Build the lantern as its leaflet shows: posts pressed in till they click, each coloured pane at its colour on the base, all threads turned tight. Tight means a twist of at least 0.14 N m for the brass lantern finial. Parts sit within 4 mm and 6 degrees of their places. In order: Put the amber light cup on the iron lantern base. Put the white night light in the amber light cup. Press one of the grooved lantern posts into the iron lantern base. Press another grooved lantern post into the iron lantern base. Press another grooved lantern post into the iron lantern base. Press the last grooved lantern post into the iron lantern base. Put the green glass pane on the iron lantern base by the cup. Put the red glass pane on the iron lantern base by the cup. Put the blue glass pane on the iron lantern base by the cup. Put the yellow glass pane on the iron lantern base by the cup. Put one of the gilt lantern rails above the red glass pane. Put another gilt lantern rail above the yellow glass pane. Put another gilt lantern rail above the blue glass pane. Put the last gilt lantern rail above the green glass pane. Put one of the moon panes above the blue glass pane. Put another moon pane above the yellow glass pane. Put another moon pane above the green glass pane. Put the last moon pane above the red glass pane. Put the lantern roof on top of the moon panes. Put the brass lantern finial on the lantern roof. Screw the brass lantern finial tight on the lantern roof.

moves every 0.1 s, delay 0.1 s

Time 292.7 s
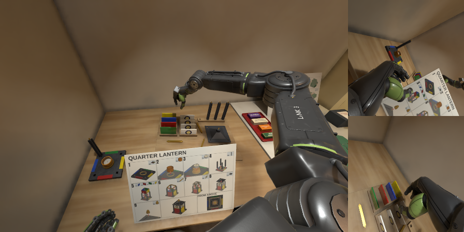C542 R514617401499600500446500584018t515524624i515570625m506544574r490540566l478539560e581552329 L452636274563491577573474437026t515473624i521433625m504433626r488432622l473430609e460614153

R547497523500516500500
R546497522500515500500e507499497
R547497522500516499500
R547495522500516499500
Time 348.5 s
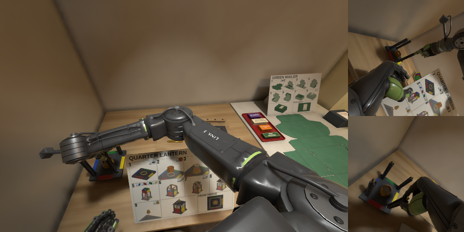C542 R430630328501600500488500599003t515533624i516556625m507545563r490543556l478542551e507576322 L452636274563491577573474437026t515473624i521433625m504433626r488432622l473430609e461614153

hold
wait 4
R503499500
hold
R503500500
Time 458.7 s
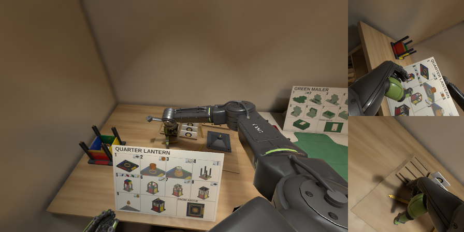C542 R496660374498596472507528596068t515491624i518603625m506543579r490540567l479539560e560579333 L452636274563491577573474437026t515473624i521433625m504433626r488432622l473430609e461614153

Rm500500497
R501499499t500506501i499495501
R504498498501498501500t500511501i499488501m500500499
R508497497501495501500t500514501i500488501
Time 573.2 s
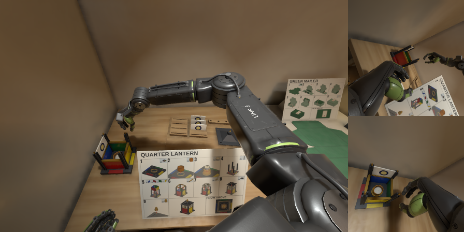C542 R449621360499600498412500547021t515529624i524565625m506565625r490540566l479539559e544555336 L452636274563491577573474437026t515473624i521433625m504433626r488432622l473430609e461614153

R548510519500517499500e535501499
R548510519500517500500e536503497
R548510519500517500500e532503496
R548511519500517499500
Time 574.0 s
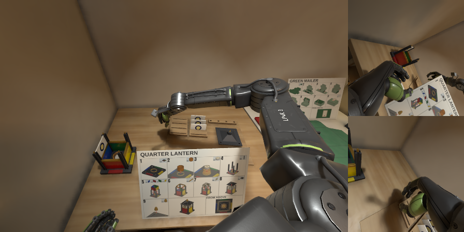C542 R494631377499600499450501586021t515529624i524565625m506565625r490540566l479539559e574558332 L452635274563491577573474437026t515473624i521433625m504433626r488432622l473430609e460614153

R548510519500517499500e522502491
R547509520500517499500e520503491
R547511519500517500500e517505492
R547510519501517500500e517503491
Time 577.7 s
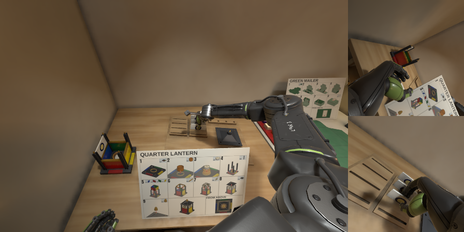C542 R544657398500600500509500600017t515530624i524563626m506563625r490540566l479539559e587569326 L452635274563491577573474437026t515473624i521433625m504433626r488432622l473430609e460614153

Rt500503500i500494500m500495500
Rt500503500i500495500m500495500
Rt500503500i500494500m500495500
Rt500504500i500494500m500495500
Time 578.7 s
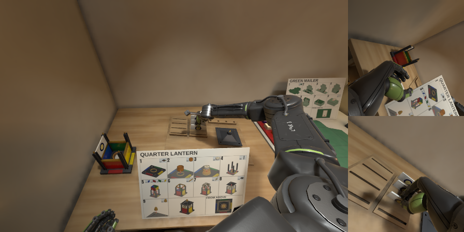C542 R544657398500600500509500600001t515536624i524552626m506553625r490540566l479539559e587569326 L452635274563491577573474437026t515473624i521433625m504433626r488432622l473430609e460614153

R499486499i498491497m500494497r500500497l501500497
R497476498500499500500r500500497
R493468495500497500500l500500498
R482468490501492500500t501514495r500500497l500500498
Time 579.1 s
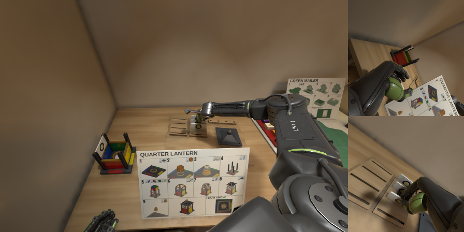C542 R544654398500600500509500600000t516537624i524552626m507552625r490540562l479539556e589567325 L452635274563491577573474437026t515473624i521433625m504433626r488432622l473430609e460614153

R471476484501486500500
R463482480500482500500i498493497r500501497l500501498e501491500
R461485480500482501500e496492503
R460485480501482501500e497493502
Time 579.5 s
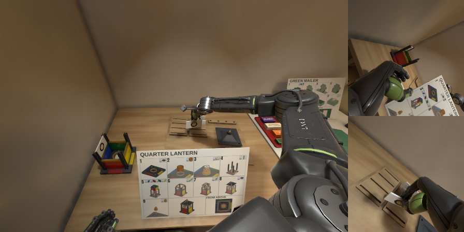C542 R533642392499600501490499599000t515537624i524551626m507552625r490540559l479539553e591562324 L452635274563491577573474437026t515473624i521433625m504433626r488432622l473430609e460614153

R461485479501481501500t502514495m499493497r500501498l500501499e494494504
R461484479501481501500
R461485479501482501500
R461485480500482501500r499501499l500501499
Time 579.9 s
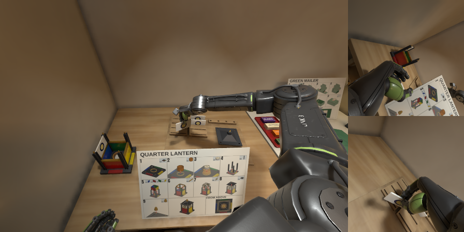C542 R518636385498600502466498594000t515538624i525551626m507553625r490541557l479541552e589560325 L452635274563491577573474437026t515473624i521433625m504433626r488432622l473430609e460614153

R461485479500481501500
R462485479501481501500e485493507
R461485479501482501500e482492508
R461485480501482501500e480490508
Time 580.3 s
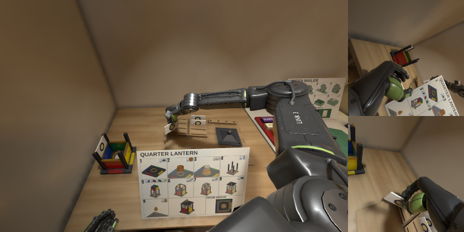C542 R499630375496600502438496578000t515538624i525551626m507552625r490542556l478542551e583557328 L452636274563491577573474437026t515473624i521433625m504433626r488432622l473430609e460614153

R461485479500482501500
R461484479500482501500
R462484479501482502500
R462485479501481502500
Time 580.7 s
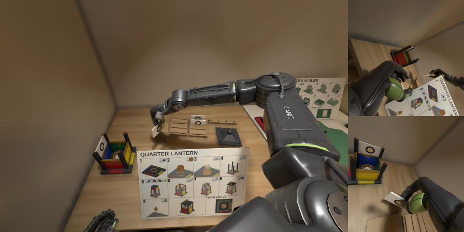C542 R484624368495600501421495561000t515538624i525551626m507552625r490542556l478542551e574553332 L452635274563491577573474437026t515473624i521433625m504433626r488432622l473430609e460614153

R462485480501481501500
R462485480501482501500e473494505
R462486479501482501500
R462485479501482501500t503514495m499493496r500501500
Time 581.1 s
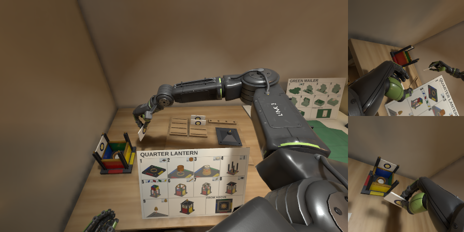C542 R465617358492600501406492533000t515538624i525551626m507552625r490542556l478542551e563552335 L452635274563491577573474437026t515473624i521433625m504433626r488432622l473430609e460614153

R464485480501482501500
R466488482501483501500
R471492484500486501500
R479499488500490501500
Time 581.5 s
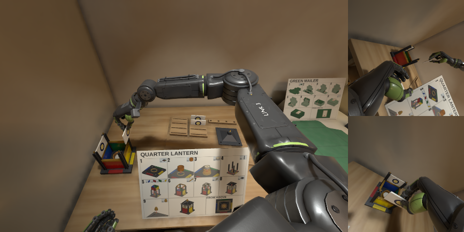C542 R450612351491600500401491510000t516538624i525551626m507552625r490543556l478542551e550554336 L452635274563491577573474437026t515473624i521433625m504433626r488432622l473430609e461614153

R489507493501494501500
R497510497e494504500
hold
hold
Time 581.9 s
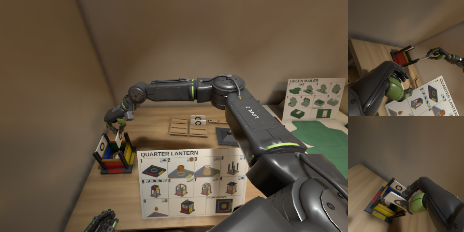C542 R442614347490600499401490496000t516538624i525551626m507552625r490543556l478542551e544557336 L452635274563491577573474437026t515473624i521433625m504433626r488432622l473430609e461614153

hold
hold
R500499499
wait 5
R502499499
hold
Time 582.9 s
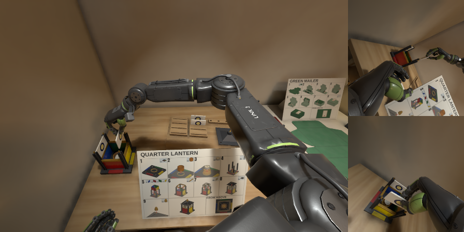C542 R442614347490599499401490497000t516538624i525551626m507552625r490543556l478542551e544557336 L452636274563491577573474437026t515473624i521433625m504433626r488432622l473430609e461614153

hold
hold
R500499499499501499500
R499499499499503498500
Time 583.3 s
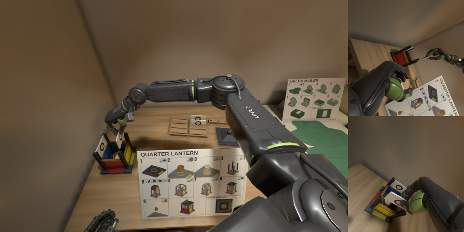C542 R442614347490599499401490497000t516538624i525551626m507552625r490543556l478542551e544557336 L452636274563491577573474437026t515473624i521433625m504433626r488432622l473430609e461614153

R499501499500504497500
R499503499500503498500
R500505499
R500507500
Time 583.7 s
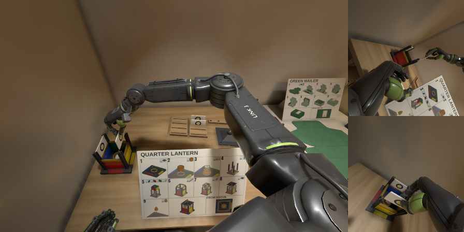C542 R442616347493600498400493501000t516538624i525551626m507552625r490543556l478542551e543556336 L452636274563491577573474437026t515473624i521433625m504433626r488432622l473430609e461614153

hold
R501501499
hold
hold
hold
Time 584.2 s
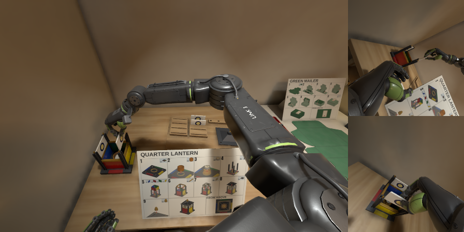C542 R442617347493600498400493501000t516538624i525551626m507552625r490543556l478542551e542557336 L452636274563491577573474437026t515473624i521433625m504433626r488432622l473430609e461614153

R500499499
R499500499
R500503499
R500504499
R501505499
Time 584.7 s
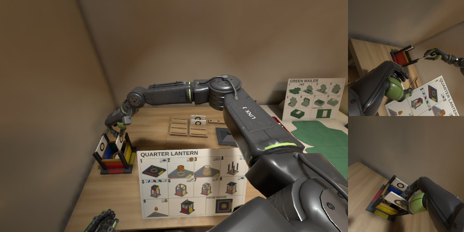C542 R442619347493600498400493501000t516538624i525551626m507552625r490543556l478542551e542557336 L452636274563491577573474437026t515473624i521433625m504433626r488432622l473430609e461614153

R501504499501500500500
R501502500
hold
R500499499
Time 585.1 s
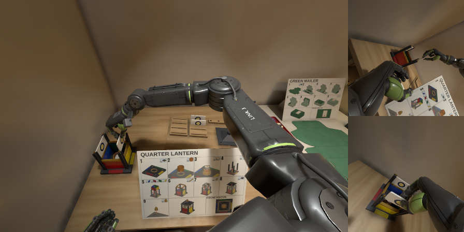C542 R442621347493600499400493501000t516538624i525551626m507552625r490543556l478542551e542558336 L452636274563491577573474437026t515473624i521433625m504433626r488432622l473430609e461614153

hold
hold
Rt504514495i498494497m498493496
hold
hold
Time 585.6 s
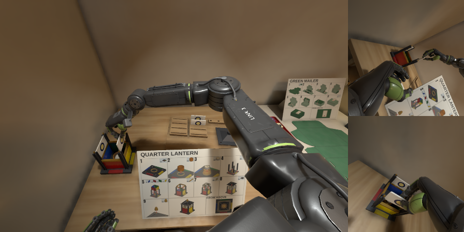C542 R441621347493600499400493501000t516538624i525551626m507552625r490543556l478542551e542558336 L452636274563491577573474437026t515473624i521433625m504433626r488432622l473430609e461614153

R501504499
R501511499
R500518499
R500521500e497508499
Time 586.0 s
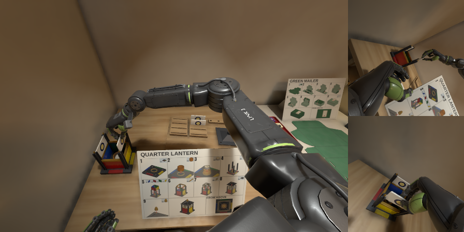C542 R442622347493600499400493501000t516538624i525552625m505552625r490543556l478542551e542560336 L452636274563491577573474437026t515473624i521433625m504433626r488432622l473430609e461614153

R501519500
R501515499
R500511499
R501508499
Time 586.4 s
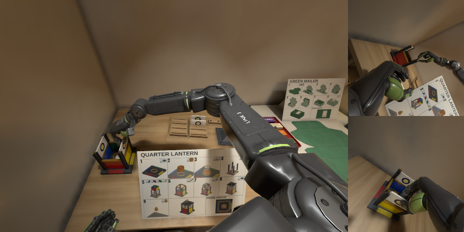C542 R442632347493600499400493501000t516538624i525552625m505552625r490543556l478542551e540564336 L452636274563491577573474437026t515473624i521433625m504433626r488432622l473430609e461614153

R501504499
hold
Rt503513495m500494497
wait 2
Rt501507498i499496499m500497498
Rt500500501i500499500m499500500
Rt500498500i500502500m500502500
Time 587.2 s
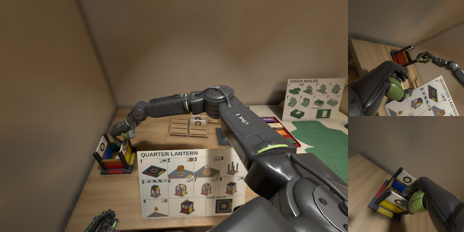C542 R441634347493600499400493501000t516538624i525552626m505553625r490543556l478542551e540566336 L452636274563491577573474437026t515473624i521433625m504433626r488432622l473430609e461614153

Rt500496500i500504500m500504500
Rt500491500i500512500m500511500r500499502l500499501
Rt500490500i500513500m500511500r500497503l501497503
Rt499495500i499509499m501507500r500499505l501498505
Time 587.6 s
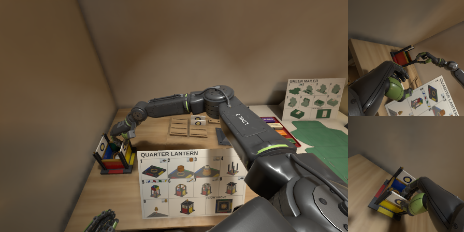C542 R442635347494600499400494501009t516533624i525557626m505557625r490543556l478542551e540566336 L452636274563491577573474437026t515473624i521433625m504433626r488432622l473430609e461614153

Rt499500500i499503500r500499504
Rl500500502
Rt500501500r500500502l500501503
R500494500r500500502
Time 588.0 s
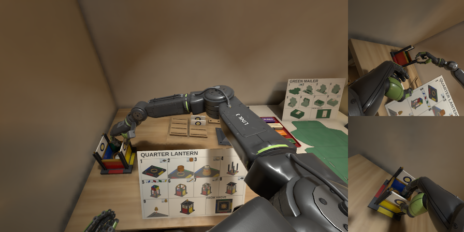C542 R442635347493600499400493501021t515529624i524565626m506565625r490541561l479539556e540566336 L452636274563491577573474437026t515473624i521433625m504433626r488432622l473430609e461614153

R500486500r500500502
R501476499r500500502l500500502
R502466499500501500500r500500502
R511469505500505500500r500500502e512478502 Le500501500
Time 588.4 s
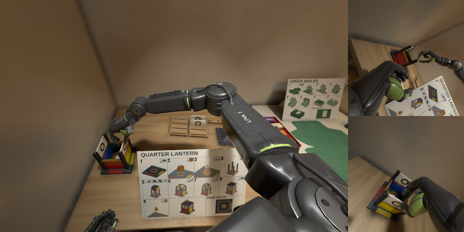C542 R442627347493600499400493502021t515529624i524565626m506565625r490541564l478540559e541563336 L452636274563491577573474437026t515473624i521433625m504433626r488432622l473430609e461614153

R526483515499512499500l501499501e523481502
R537497522499516499500r500499501e530487501
R541505524499518500500e534489499
R541509524499518500500
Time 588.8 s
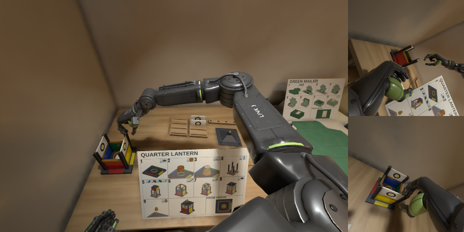C542 R453622354494600500402494520021t515529624i524565626m506565625r490540566l479539560e550555336 L452636274563491577573474437026t515473624i521433625m504433626r488432622l473430609e461614153

R540508524500518499500
R540508524500518499500
R540509524499519499500
R540509524499519499500
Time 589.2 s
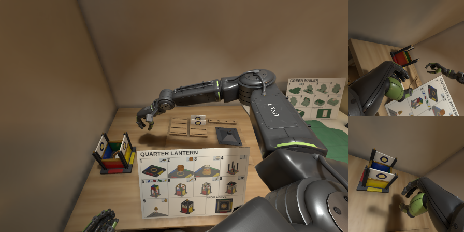C542 R471625365494600500412495547021t515529624i524565626m506565625r490540566l479539560e564553335 L452635274563491577573474437026t515473624i521433625m504433626r488432622l473430609e460614153

R540509524500518499500e524500494
R540509523500518499500
R539508524500519499500
R540509524499519499500
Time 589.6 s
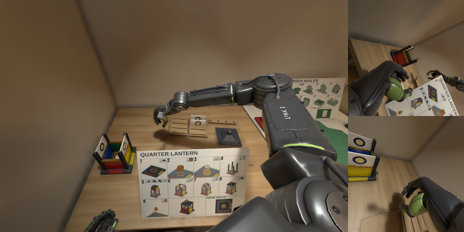C542 R489630375496600501428496570021t515529624i524565626m506565625r490540566l479539560e574555332 L452636274563491577573474437026t515473624i521433625m504433626r488432622l473430609e461614153

R539508524499518499500
R540508524500518499500
R540509524500518499500e511503495
R539509524500518499500e508502497
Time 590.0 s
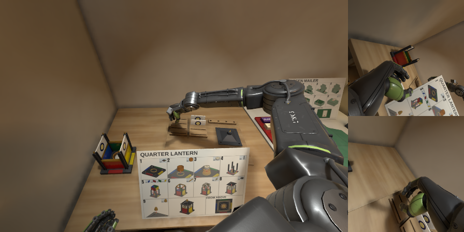C542 R505633384497600501448498585021t515529624i524565626m506565625r490540566l479539560e582558329 L452636274563491577573474437026t515473624i521433625m504433626r488432622l473430609e461614153

R538508524500518499500e508503496
R539509523499519499500e505505497
R540508524499519499500e504505498
R539508524500518499500e503505498
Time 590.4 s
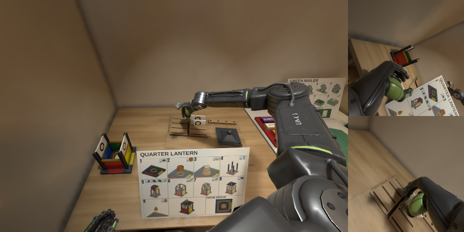C542 R525638396498600500477499597021t515529624i524565626m506565625r490540566l479539560e585559327 L452636274563491577573474437026t515473624i521433625m504433626r488432622l473430609e460614153

R539509523500518499500e500505500
R535509521500517499500
R529511518500514499500
R519512512500509499500
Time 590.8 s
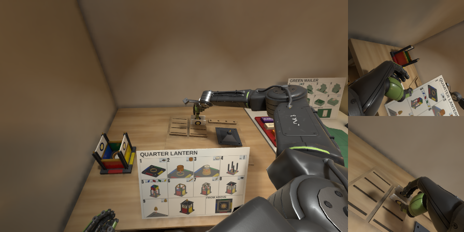C542 R541643406499600500503500600021t515529624i524565626m506565625r490540566l479539560e585561327 L452635274563492577573474437026t515473624i521433625m504433626r488432622l473430609e460614153

R509513506500505499500
R503510502
hold
R500500499
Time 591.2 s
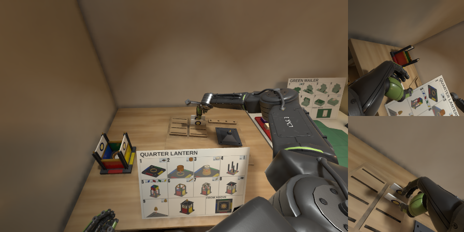C542 R546648409500600499510501600021t515529624i524565626m506565625r490540566l479539560e583564328 L452635274563492577573474437026t515473624i521433625m504433626r488432622l473430609e460614153

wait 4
R499498499
R498498499
hold
hold
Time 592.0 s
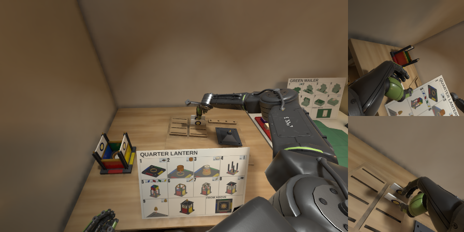C542 R546648409500600500510500600021t515529624i524565626m506565625r490540566l479539560e583565328 L452635274563491577573474437026t515473624i521433625m504433626r488432622l473430609e460614153

hold
R500504500
R500510500
R500514500
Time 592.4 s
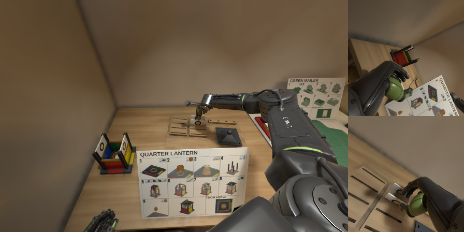C542 R546650409500600500510500600021t515529624i524565626m506565625r490540566l479539560e583565328 L452635274563491577573474437026t515473624i521433625m504433626r488432622l473430609e460614153

R499515500
R499514500
R500510500
R500504499
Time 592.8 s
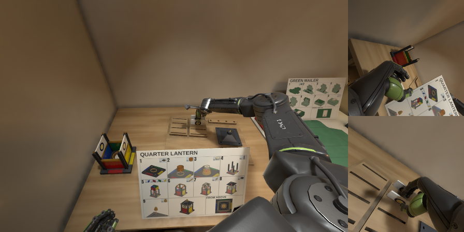C542 R546656409500600500509500600021t515529624i524565626m506565625r490540566l479539560e580569329 L452635274563491577573474437026t515473624i521433625m504433626r488432622l473430609e460614153

hold
hold
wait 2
Rt500504500i500494499m500496500
hold
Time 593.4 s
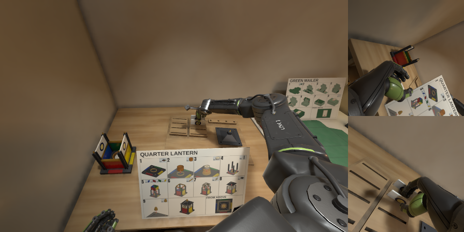C542 R546657409500600500510500600021t515529624i524565626m506564625r490540566l479539560e580570329 L452635274563491577573474437026t515473624i521433625m504433626r488432622l473430609e460614153

Ri500494500m500496500
Rt500503500i500496500m500495500
Rt500503500i500496500
Rt500503500i500495500m500495500
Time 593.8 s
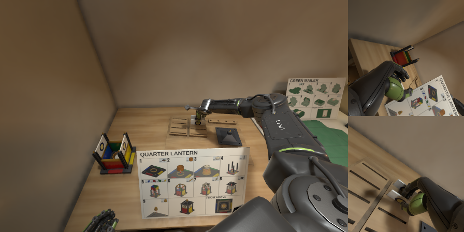C542 R546657409500600500510500600010t515534624i524558625m506559625r490540566l479539560e580570329 L452635274563491577573474437026t515473624i521433625m504433626r488432622l473430609e460614153

Rt500504500i500496500m500495500
Rt500504500i499495500m500495500
Rt500504500m500495500
Rt500502499i499498499m500499499
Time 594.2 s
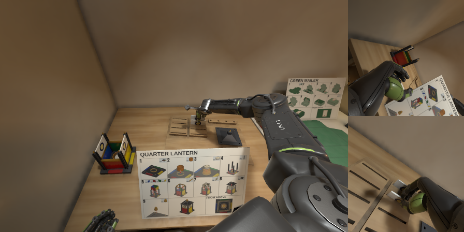C542 R546657409500600500510500600002t515537624i524554626m506554625r490540566l479539560e580570329 L452635274563491577573474437026t515473624i521433625m504433626r488432622l473430609e460614153

Rt501508497i499497498m500498498r500501498l500500498
Rt501513495i499495498m499496497r500500497
R499495499t501514495i499494498m499494497l501500497
R499487499i498493498r500500497e503490499
